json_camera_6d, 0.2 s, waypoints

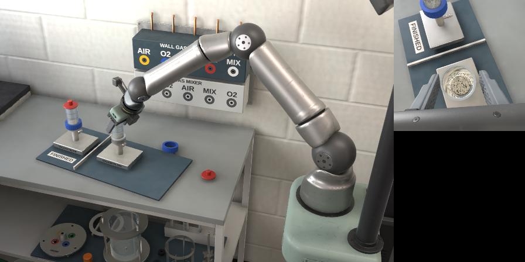R -270 -20 1666, -45 48 75, 65 -41 64, 59. Base. Camera 1890, 1 -84 -54
{"arm": {"position": [-0.270, -0.020, 1.666], "rotation": [-0.619, -0.775, 0.129, 0.647, -0.409, 0.643], "gripper": 0.059}, "base": [0.000, 0.000, 0.000]}

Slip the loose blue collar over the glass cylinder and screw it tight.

{"arm": {"position": [-0.270, -0.033, 1.658], "rotation": [-0.618, -0.775, 0.129, 0.647, -0.409, 0.643], "gripper": 0.059}, "base": [0.000, 0.000, 0.000]}
